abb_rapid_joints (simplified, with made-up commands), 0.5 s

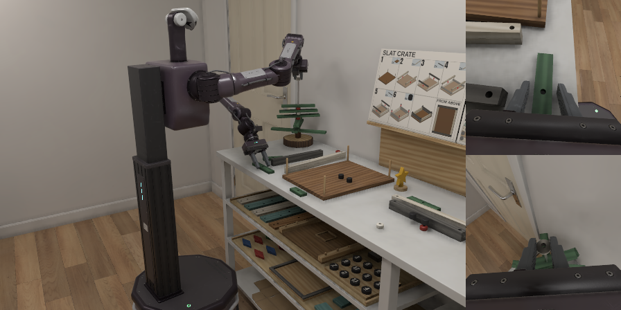R joints 96 17 -68 59 -65 -8 -93, 733 4 361, 57 48 -67, 64 -77 0, 21. L joints 77 12 -112 98 -23 -4 -109, 346 -194 20, -8 -70 -71, -99 11 0, 44. Torso joints 728. Base. Camera -772 -1691 668, 51 80 -30, 83 -55 -4
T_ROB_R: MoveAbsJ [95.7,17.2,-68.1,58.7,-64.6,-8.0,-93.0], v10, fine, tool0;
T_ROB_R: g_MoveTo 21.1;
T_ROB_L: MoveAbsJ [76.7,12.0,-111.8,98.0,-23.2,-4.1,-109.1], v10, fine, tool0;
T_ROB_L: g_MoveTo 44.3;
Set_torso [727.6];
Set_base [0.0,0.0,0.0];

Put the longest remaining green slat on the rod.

T_ROB_R: MoveAbsJ [89.4,19.9,-69.7,63.5,-59.0,-10.1,-93.9], v150, fine, tool0;
T_ROB_R: g_MoveTo 0.3;
T_ROB_L: MoveAbsJ [76.5,11.9,-111.8,97.8,-23.2,-4.0,-109.1], v10, fine, tool0;
T_ROB_L: g_MoveTo 0.0;
Set_base [0.0,-0.1,0.0];
